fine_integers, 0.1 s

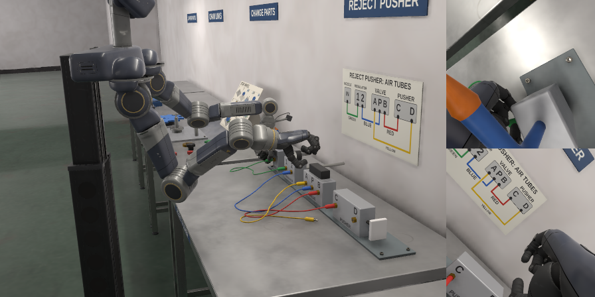R 587 -282 230, 62 1 -79, 75 31 59, 14, tips 17 26 106, 17 67 107, 6 44 75, -10 40 66, -22 39 59. L 543 329 45, 12 -56 -82, 38 -74 56, 0, tips 9 -39 104, 18 -57 107, 6 -45 62, -10 -43 56, -22 -42 50. Base. Camera 292 -1635 631, 3 97 -25, 100 -4 -4
58727,-28185,22962,14976,20721,5231,1420,1677,2630,10645,1721,6749,10735,621,4352,7450,-998,4014,6625,-2170,3898,5926,54274,32927,4476,24730,5367,-53,0,900,-3896,10360,1846,-5728,10748,641,-4530,6230,-996,-4252,5583,-2189,-4176,5048,0,0,0

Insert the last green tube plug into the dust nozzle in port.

59026,-28139,22791,14990,20745,5204,1418,1688,2649,10584,1672,6754,10733,616,4367,7491,-970,4035,6604,-2143,3894,5961,54598,32938,4498,24973,4156,401,0,1000,-3896,10360,1846,-5628,10748,644,-4450,6283,-1046,-4204,5645,-2135,-4135,5076,24,4,-5
